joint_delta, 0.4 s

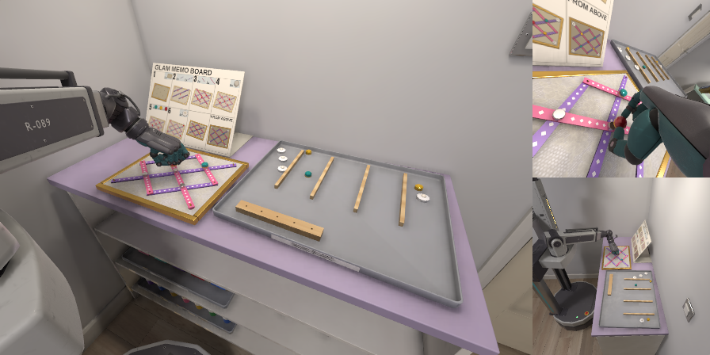R joints -38 76 27 -37 -79 99, 515 223 50, 0 0 -100, 60 -80 0, 2, tips 17 31 104, 18 64 105, 7 33 73, -8 28 67, -17 31 59. Torso joints 674. Base. Camera 124 -349 458, 69 42 -58, 51 -86 -1

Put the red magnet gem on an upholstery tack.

R501495503500505501498t500504499i501496498m500500500r500500498l501500501 B500500500
